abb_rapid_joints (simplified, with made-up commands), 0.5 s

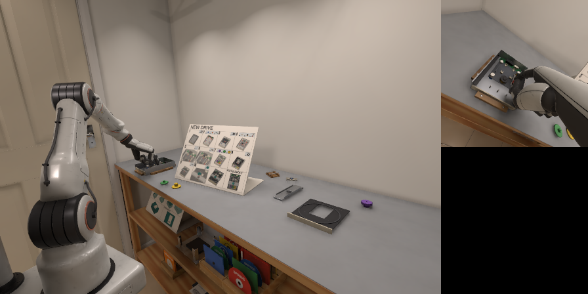R joints -45 30 85 -56 63 67, 609 414 34, -2 4 -100, 95 -31 -3, 0, tips 47 111 134, 41 161 170, 8 57 91, -14 53 83, -31 53 78. Torso joints 355. Base. Camera -138 -609 419, 81 54 -23, 54 -84 -7
MoveAbsJ [-45.1,29.7,84.8,-55.6,62.5,67.1], v10, fine, tool0;
g_MoveTo 0.0;
Set_thumb [46.9,110.9,133.9];
Set_index [41.1,160.7,170.4];
Set_middle [7.6,56.8,90.5];
Set_ring [-13.8,53.3,83.3];
Set_little [-31.0,53.1,77.5];
Set_torso [355.1];
Set_base [0.0,0.0,0.0];

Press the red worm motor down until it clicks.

MoveAbsJ [-43.6,32.8,82.5,-49.2,64.4,60.2], v60, fine, tool0;
Set_thumb [46.9,110.9,133.8];
Set_index [40.7,135.1,177.7];
Set_middle [7.6,56.9,91.2];
Set_ring [-13.9,52.6,83.9];
Set_little [-30.7,53.1,77.5];
Set_torso [353.8];
Set_base [0.1,0.1,0.0];
